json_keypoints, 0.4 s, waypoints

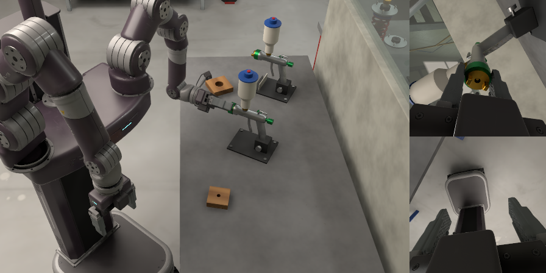R 320 -140 244, 0 0 -100, 0 -100 0, 94. L 240 474 151, 98 19 0, -13 67 -73, 40. Base. Camera 891 -508 1179, -44 56 -71, 78 62 1
{"right": {"points": [320.1, -139.7, 363.9, 319.9, -82.9, 243.8, 319.9, -196.9, 244.0]}, "left": {"points": [122.0, 451.3, 150.5, 235.8, 494.5, 128.5, 243.7, 454.3, 172.7]}, "base": [0.0, 0.0, 0.000]}

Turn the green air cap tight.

{"right": {"points": [320.1, -140.0, 363.9, 319.9, -83.0, 243.9, 319.9, -197.0, 244.0]}, "left": {"points": [121.5, 450.1, 150.8, 234.5, 497.1, 123.8, 244.0, 449.4, 177.2]}, "base": [-0.2, 0.1, 0.000]}
